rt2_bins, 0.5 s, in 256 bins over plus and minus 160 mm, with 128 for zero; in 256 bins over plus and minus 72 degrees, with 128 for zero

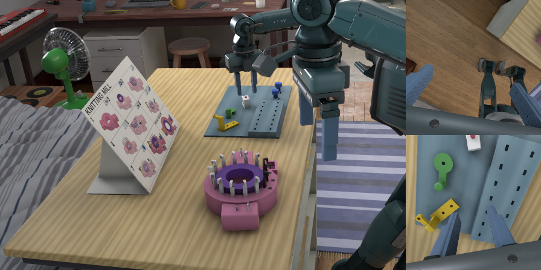R 363 -515 112, 0 1 -100, -99 -11 0, 38. L 387 331 388, 0 0 -100, 0 -100 0, 110. Base. Camera 608 1077 800, -5 -89 -46, -99 11 -10

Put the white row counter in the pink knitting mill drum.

0 120 54 104 128 128 121 167 128 128 128 128 128 128 0 128 128 128
